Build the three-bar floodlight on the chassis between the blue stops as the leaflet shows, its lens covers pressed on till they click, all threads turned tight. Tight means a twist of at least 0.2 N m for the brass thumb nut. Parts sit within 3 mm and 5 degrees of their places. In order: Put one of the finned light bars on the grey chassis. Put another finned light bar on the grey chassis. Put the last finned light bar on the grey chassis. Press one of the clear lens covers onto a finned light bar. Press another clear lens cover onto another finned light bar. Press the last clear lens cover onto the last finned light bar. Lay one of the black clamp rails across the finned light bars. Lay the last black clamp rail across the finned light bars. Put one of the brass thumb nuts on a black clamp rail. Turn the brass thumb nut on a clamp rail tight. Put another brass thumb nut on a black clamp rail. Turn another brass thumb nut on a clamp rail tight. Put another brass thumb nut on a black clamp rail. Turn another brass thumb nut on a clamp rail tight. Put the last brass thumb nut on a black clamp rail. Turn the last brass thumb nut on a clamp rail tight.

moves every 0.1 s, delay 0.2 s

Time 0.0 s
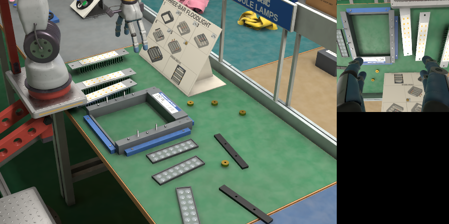C534 R464712683500600500449500586126t518426647i518574647m482574647r482426647e383602672

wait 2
R500501500e503496500
Re507491499
Re510486499
Re512483499
Re513482499
Re515481499
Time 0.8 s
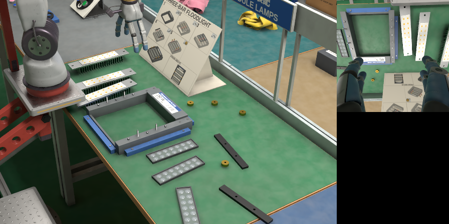C534 R464712683500600500448500586126t518426647i518574647m482574647r482426647e387597672

Re515481499
Re515481499
Re514484499
Re511486499
R500499500e508490499
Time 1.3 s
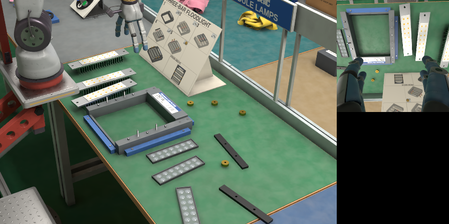C534 R464712683500600500449500586126t518426647i518574647m482574647r482426647e394588671

Re504493499
hold
hold
hold
B500501502
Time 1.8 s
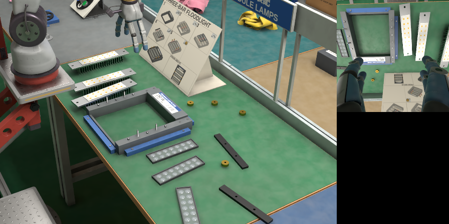C534 R464712683500600500449500586126t518426647i518574647m482574647r482426647e397585671

B500504511
B500508525
B500513540
B501517552
B501521563
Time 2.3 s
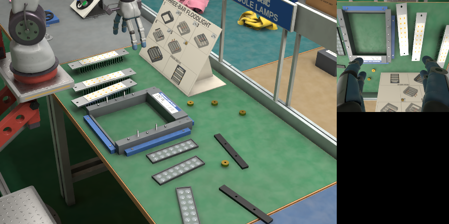C534 R460712694500600500444500583126t518426647i518574647m482574647r482426647e393585677

B502524572
B504526578
B506527581
B507527582
B508526580
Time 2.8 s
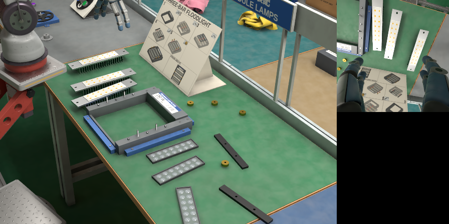C534 R436712736500600500425500566126t518426647i518574647m482574647r482426647e375585703

B509524575
B509520567
B508516557
B507512545
B506509531
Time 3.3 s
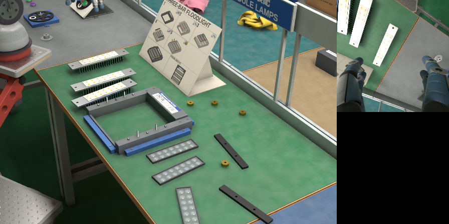C534 R405712773500600500411500545126t518426647i518574647m482574647r482426647e354585726

B503505516
hold
hold
hold
hold
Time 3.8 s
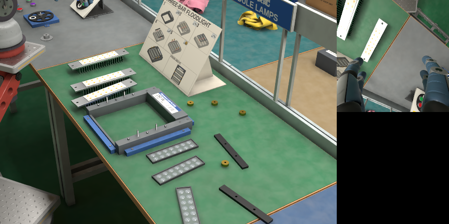C534 R397712780500600500408500540126t518426647i518574647m482574647r482426647e348585731

R501501499
R504507497t500504500i500496500m500496500r500504500
R508515493500501500500t500507500i500493500m500493500r500507500
R514525488500505500500t500510500i500490500m500490500r500510500
R518534483500510500500t500510500i500490500m500490500r500510500
R524544479500518500500t500509500i500490500m500490500r500510500
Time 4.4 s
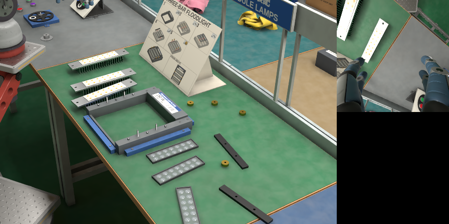C534 R399715779500600500409500541120t518432647i518568647m482568647r482432647e353586733

R528551476500524500500t500506500i500490500m500490500r500510500
R530554474499527500500t500505500i500489500m500489500r500511500
R529554474499526499500t500505500i500489500m500489500r500511500
R526550477500522499500t500507500i500489500m500489500r500511500
R522546481500517499500t500508500i500496500m500496500r500504500
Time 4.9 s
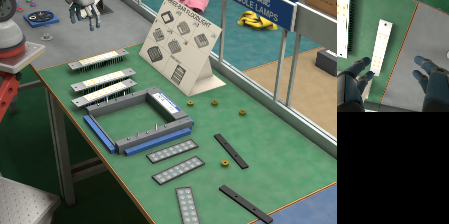C534 R412739767499600500429499570092t518444647i518552647m482552647r482448647e377596743

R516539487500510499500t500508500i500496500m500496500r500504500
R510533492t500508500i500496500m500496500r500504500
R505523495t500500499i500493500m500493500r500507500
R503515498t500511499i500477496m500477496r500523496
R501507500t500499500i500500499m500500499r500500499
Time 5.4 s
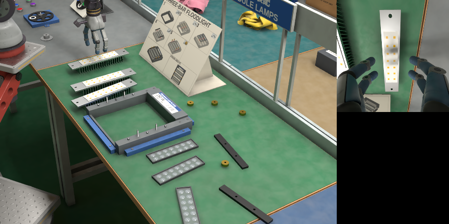C534 R421759760500600500445500583071t518456647i518543647m482543647r482457647e396608747

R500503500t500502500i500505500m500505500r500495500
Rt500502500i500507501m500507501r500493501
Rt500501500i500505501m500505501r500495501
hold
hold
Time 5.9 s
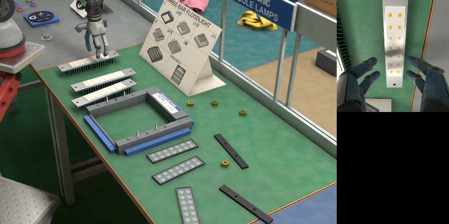C534 R421762760500600500445500583063t518460646i518539646m482539646r482461646e398609748

Ri500501500m500501500r500499500
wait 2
R493500497500501500500
R485501493
R479501490500501500500
R478501490500501501500
R481500491
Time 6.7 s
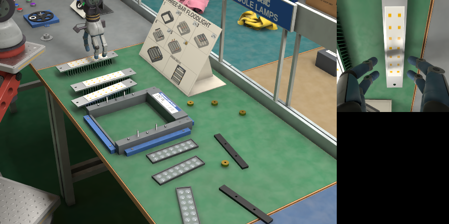C534 R417763758500600500446500584066t518459647i518541647m482541647r482459647e397608747

R486500494
R493500497
hold
hold
hold
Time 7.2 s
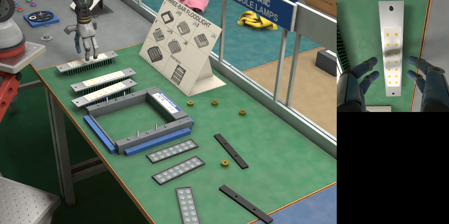C534 R410763755500600500446500584066t518459647i518541647m482541647r482459647e396608747

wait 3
R500507500
R500513500500500499500
R500518500
R500517499
R500515500
R500510500
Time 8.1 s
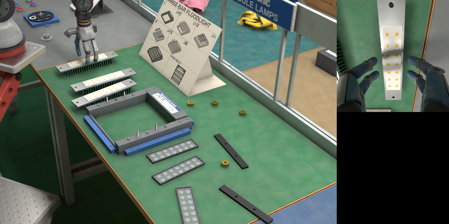C534 R410768755500600500446500584066t518459647i518541647m482541647r482459647e401613749

R500505500
hold
hold
Rt500502500i500498500m500498500r500502500
Rt500505500i500495500m500495500r500505500
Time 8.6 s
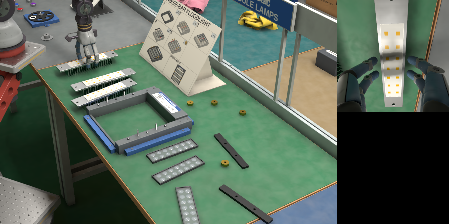C534 R411771755500600500446500584066t518459647i518541647m482541647r482459647e403615750

Rt500509500i500492500m500492500r500508500
Rt500510500i500489500m500489500r500511500
Rt500505499i500493499m500493499r500507499
Rt500515496i500478494m500478494r500522494
Rt500527491i500461485m500462485r500538485
Rt500533487i500454479m500454479r500546479
R500500500r500545479
hold
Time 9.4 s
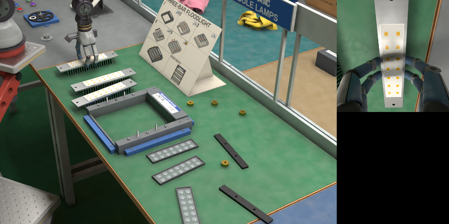C534 R411772755500600500446500584047t518469646i518532646m482532646r482469646e403615751

hold
R500494500r500544480
R500488499
R502481497
R506472492499501500500
R512465485499504500500
R519463474500510500500
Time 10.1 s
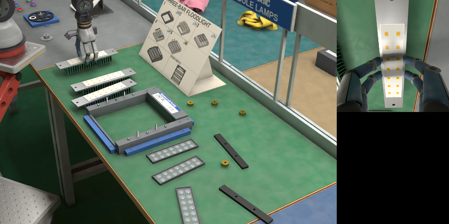C534 R411765753500600500447500584047t518469646i518532646m482532646r482469646e398610747

R526468464500516500500
R532475455500522500500
R535482450500526500500
R538489447500529500500
R538494446499530500500
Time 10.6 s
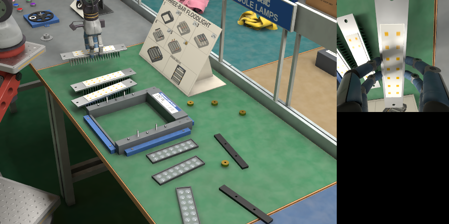C534 R424751735500600500473500596047t518469646i518532646m482532646r482469646e392600728

R538498446499531500500
R538498447499532500500
R538499447499533499500
R538499447499533499500
R538499446499532500500
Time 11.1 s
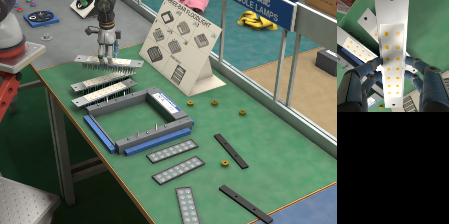C534 R443749708500600500527500596047t518469646i518532646m482532646r482469646e398604711

R538499446500531500500
R538500446499530499500
R538499447499528499500
R538499447499525500500
R537499448500521500500
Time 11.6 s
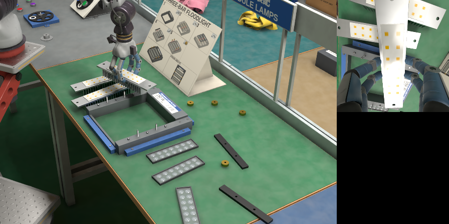C534 R462749681500600500572500569047t518469646i518532646m482532646r482469646e406613697

R533499453500514499500
R529500460499507499500
R523504468
R517511477
R508518488
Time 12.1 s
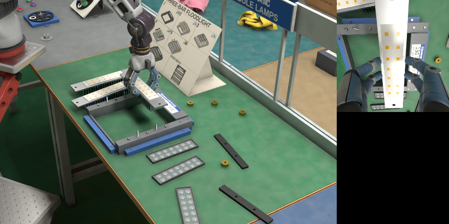C534 R478750659500600500586500551047t518469646i518532646m482532646r482469646e413625685

R503522496
R500519500
R500512500
hold
hold
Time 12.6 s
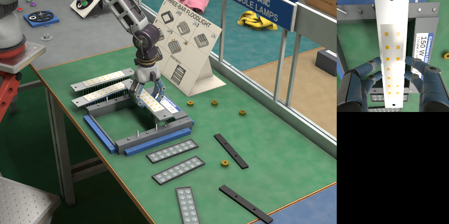C534 R480759656500600499586500552047t518469646i518532646m482532646r482469646e417632682

hold
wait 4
R500499500
R501501500501500500500
R502502500
R502504499
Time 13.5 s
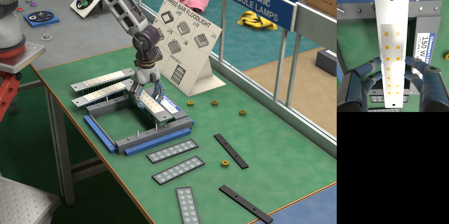C534 R480760656500600500586500552047t518469646i518532646m482532646r482469646e417632682

R501504500
R500505500
R500504500
R500505500
R500504500
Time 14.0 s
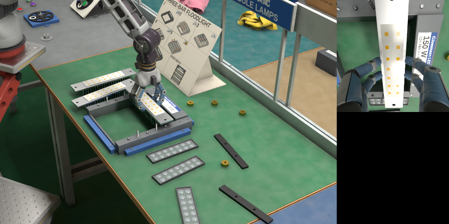C534 R481763656500600500586500552047t518469646i518532646m482532646r482469646e418634681

R500505500
R500504500
R500505500
R500504500
R500505500
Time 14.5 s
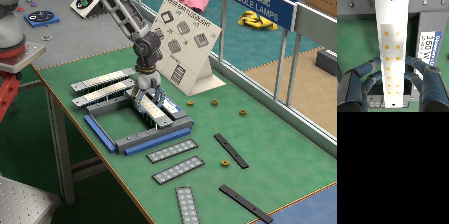C534 R481766656500600500586500552047t518469646i518532646m482532646r482469646e420636681

R500504500
R500505500
R500504500
hold
hold
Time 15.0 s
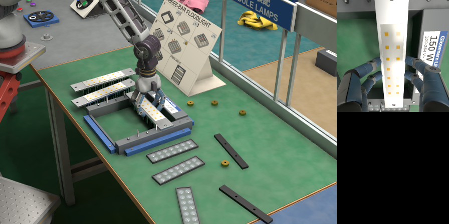C534 R481768656500600500586500552047t518469646i518532646m482532646r482469646e420638680

R499502500t500521494i500468490m500469490r500531490
Rt500505499i500492499m500492499r500508499
R499501500t500499500i500500501m500500501r500500501
R499499500i500501500m500501500r500499500
R498493501t500499500
R496485503500501501500
R490477508500508501500t500498500i500501500m500501500r500498500
R482475513500516500500t500494500i500505500m500505500r500493500
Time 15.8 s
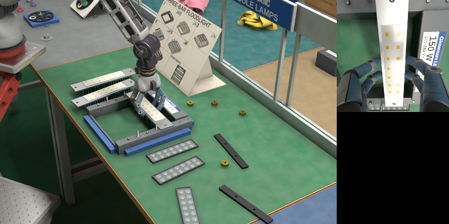C534 R480765656500600500586500551052t518467646i518535647m482535646r482467646e419636681

R473478520500527500500t500492500i500507500m500507500r500492500
R468483524500535500500
R466490527500539501500
R466494526500540501500t500499501
R466497526501541500500r500499500
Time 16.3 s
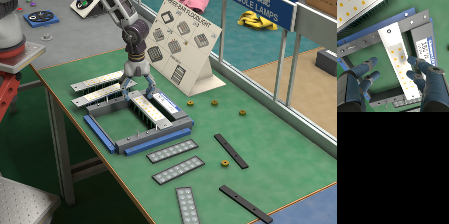C534 R467756666500600500600500507066t518459646i518541647m482541646r482460646e411621687

R466498526500541500500
R464500527500541500500
R463502528500540501500
R462504528501535501500
R464507528500527501500
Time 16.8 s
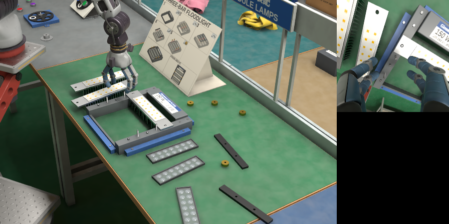C534 R449755679500600500580500440066t518459647i518541647m482541646r482459646e404612694

R469510523500516500500
R477513517
R487513510
R494511505
R498507502
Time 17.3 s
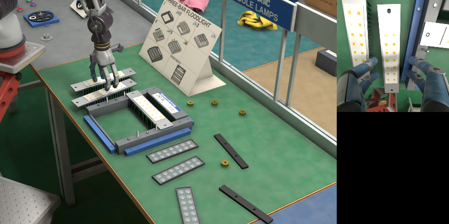C534 R436761689500600500562500422066t518459647i518541647m482541646r482459646e403610698

hold
hold
hold
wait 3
R502506499
R503513499
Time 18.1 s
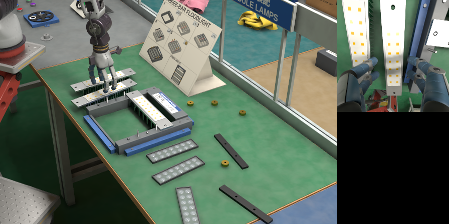C534 R435762690500600500562500422066t518459647i518541647m482541646r482459646e404611698

R503518500
R501518500
R500515500
R499510500
R500505500
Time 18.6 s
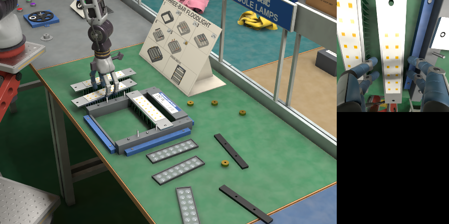C534 R436770690500600500562500422066t518459647i518541647m482541646r482459646e410617696

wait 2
Rt500502500i500498500m500498500r500502500
Rt500505500i500495500m500495500r500505500
Rt500508500i500491500m500491500r500509500
Rt500510500i500489500m500489500r500511500
Rt500504499i500494499m500494499r500506499
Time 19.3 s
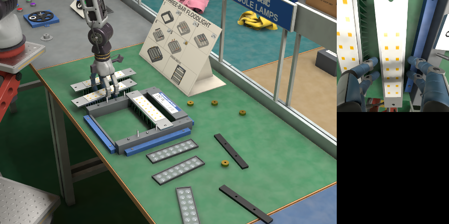C534 R436771690500600500562500422061t518462647i518538647m482538646r482462646e411618696

Rt500515496i500480495m500480495r500521495
R500500500t500527491i500463486m500464486r500538486
Rt500533487i500455479m500455479r500546479
Ri500456480m500456480
hold
Rt500531488r500544480
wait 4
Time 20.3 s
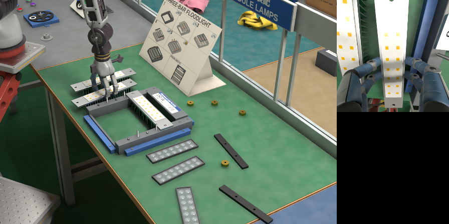C534 R436771690500600500563500422047t518469646i518532646m482532646r482468646e411619696

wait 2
R501491499
R501481499
R502469497500495500500
R503461496500489500500
R506455491500481500500
R509454486500474500500
R514460480500470500500
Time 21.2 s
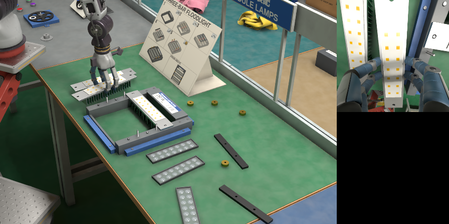C534 R437759688500600500570500428047t518469646i518532646m482532646r482468646e401608698

R517467476500469500500
R519476472500469501500
R521483468500468500500
R522491466500468500500
R523496465500468500500
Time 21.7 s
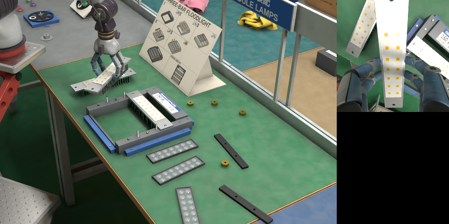C534 R445742677500600500596500473047t518469646i518532646m482532646r482468646e393604695

R524499464500468500500
R525502463500468500500
R525507463500470500500
R524514464500472500500
R520522468500479499500
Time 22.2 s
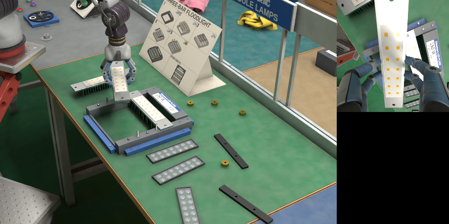C534 R456742659499600501596500528047t518469646i518532646m482532646r482468646e400612685

R516528475499487499500
R510530485
R506527492499498500500
R502520496
R501513498
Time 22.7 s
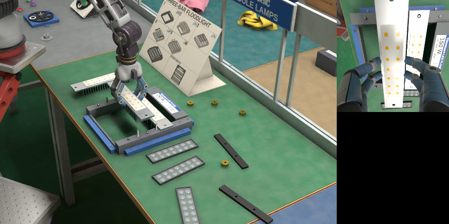C534 R465754647500600500586500552047t518469646i518532646m482532646r482468646e409624677

R500505500
R500501500
hold
hold
hold
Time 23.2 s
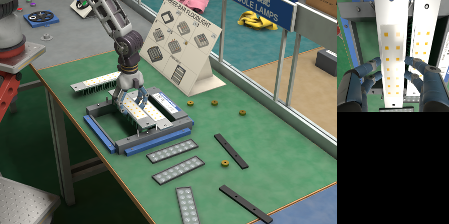C534 R465759646500600500585500552047t518469646i518532646m482532646r482468646e410627676

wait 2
R499499501
R498501502
R498503502500500499500
R499504501
R500504500
R500505500
R500505500
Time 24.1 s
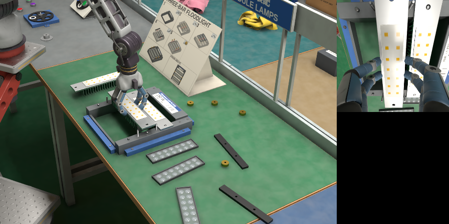C534 R465761646500600500585500552047t518469646i518532646m482532646r482468646e410627675

R500505500
R500505500
R500505500
R500504500
R500504500
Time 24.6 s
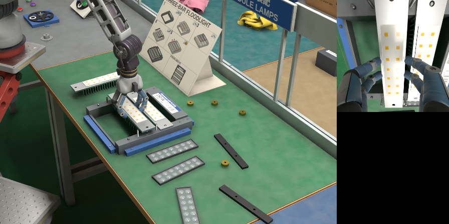C534 R465764646500600500585500552047t518469646i518532646m482532646r482468646e412630675

R500504500
R500505500
R500505500
R500505500
R500504500
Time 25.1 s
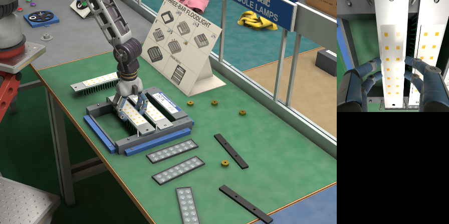C534 R465767646501600500585500552047t518469646i518532646m482532646r482468646e413631674

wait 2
Rt500516496i500475493m500476493r500524493
Rt500500501i500499500m500499500r500501500
Rt500499500i500501500m500501500r500499500
R500499500
R500492500t500500499
R499483502500501500500r500501500
R496475509500505500500t500497500i500503500m500503500r500497500
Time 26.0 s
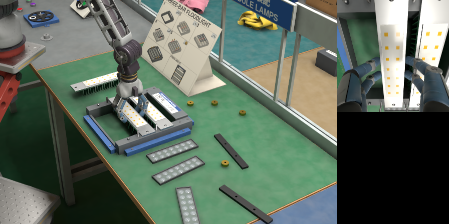C534 R465767646500600500585500552052t518466646i518534646m482534646r482466646e413631674

R491473519500511500500t500492500i500508500m500508500r500492500
R484477533501522500500t500493501m500508501
R479484544501531500500
R477491550500537501500
R477496550500540501500
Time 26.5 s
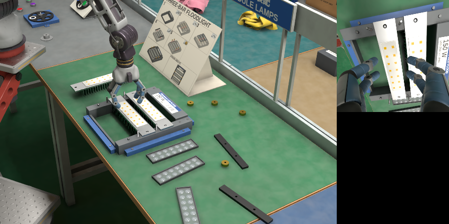C534 R459756658501600500596499527065t518459647i518541646m482541647r482459646e407619682

R477499548500542501500
R477500547501542500500
R478499548501541500500i500500501r500500501
R477500549501541500500
R476501551500540500500
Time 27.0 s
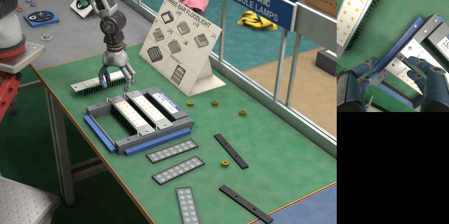C534 R448755683501600500591500458066t518459647i518542646m482541647r482458646e403611696

R475503553500538500500
R476505551501529500500
R479507545501518500500
R484510535501508500500
R488513527500503501500
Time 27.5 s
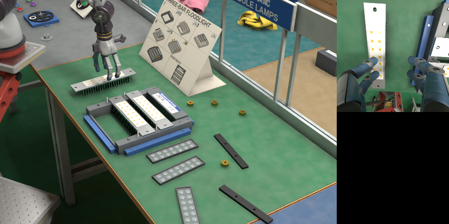C534 R436757708501600500555500417066t518459647i518541647m482541647r482459647e401607710

R492513516
R496511508
R498506502
hold
R500500500
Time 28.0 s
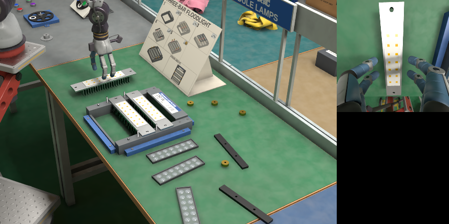C534 R432763715500600500553500415066t518459647i518541647m482541647r482459647e405610716

hold
hold
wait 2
R500506499
R500513499
R500518499
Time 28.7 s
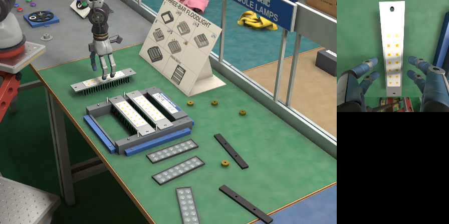C534 R432763715500600500553500415066t518459647i518541647m482541647r482459647e406610715

R500518500
R500515500
R500511500500499499500
hold
hold
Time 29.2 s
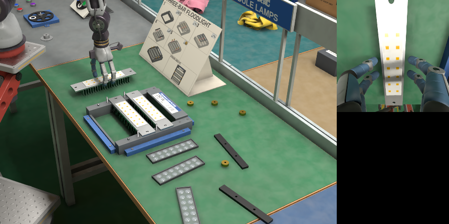C534 R432771715500600500553500415066t518459647i518541647m482541647r482459647e412617715

R500500500
Rt500504500i500497500m500497500r500503500
Rt500507500i500493500m500493500r500507500
Rt500510500i500490500m500490500r500510500
Rt500505500i500490500m500490500r500510500
Rt500505500i500495500m500495500r500505500
